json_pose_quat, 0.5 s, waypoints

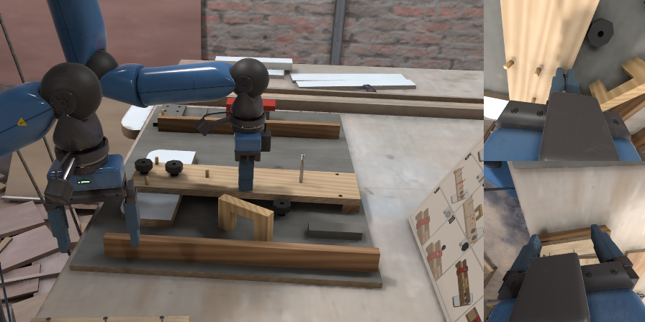R 320 -160 948, 6 1 -100, 95 31 6, 90. L 460 199 862, 0 0 -100, 25 -97 0, 7. Base. Camera 654 -749 1411, -19 87 -46, 98 22 2
{"right": {"position": [0.320, -0.160, 0.948], "rotation": [0.020, 0.587, 0.809, 0.022], "gripper": 0.090}, "left": {"position": [0.460, 0.199, 0.862], "rotation": [0.000, -0.992, -0.126, 0.002], "gripper": 0.007}, "base": [0.000, 0.000, 0.000]}

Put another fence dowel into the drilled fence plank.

{"right": {"position": [0.320, -0.159, 0.947], "rotation": [0.017, 0.587, 0.809, 0.028]}, "left": {"rotation": [0.000, -0.992, -0.126, 0.001], "gripper": 0.020}, "base": [0.000, 0.001, 0.001]}
